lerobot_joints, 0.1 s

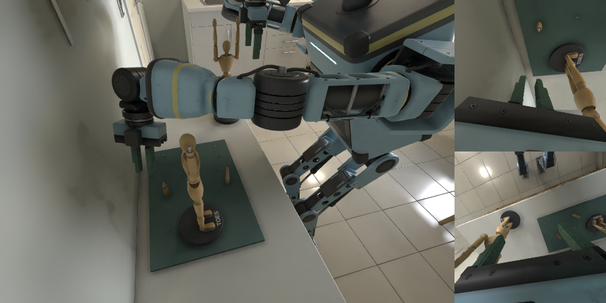R joints 122 28 -60 120 -67 115 -82, 349 -110 371, 0 0 -100, 0 100 0, 110. L joints 121 11 -104 43 -97 91 -75, 690 229 207, 10 34 -94, -96 28 0, 21. Torso joints 422. Base. Camera 530 634 629, -9 -72 -69, -99 13 0
{"right_j1.pos": 121.7, "right_j2.pos": 28.0, "right_j3.pos": -60.2, "right_j4.pos": 119.8, "right_j5.pos": -66.9, "right_j6.pos": 114.8, "right_j7.pos": -81.6, "right_grip.pos": 100, "left_j1.pos": 121.0, "left_j2.pos": 11.3, "left_j3.pos": -103.9, "left_j4.pos": 43.0, "left_j5.pos": -96.6, "left_j6.pos": 91.0, "left_j7.pos": -75.2, "left_grip.pos": 19, "t1.pos": 421.8, "forward.pos": 0.0, "left.pos": 0.0, "turn_left.pos": 0.0}

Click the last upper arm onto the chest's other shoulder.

{"right_j1.pos": 121.7, "right_j2.pos": 28.0, "right_j3.pos": -60.2, "right_j4.pos": 119.8, "right_j5.pos": -66.8, "right_j6.pos": 114.8, "right_j7.pos": -81.5, "right_grip.pos": 100, "left_j1.pos": 117.1, "left_j2.pos": 6.5, "left_j3.pos": -105.1, "left_j4.pos": 40.1, "left_j5.pos": -98.0, "left_j6.pos": 89.9, "left_j7.pos": -68.3, "left_grip.pos": 19, "t1.pos": 421.8, "forward.pos": 0.0, "left.pos": 0.0, "turn_left.pos": 0.0}
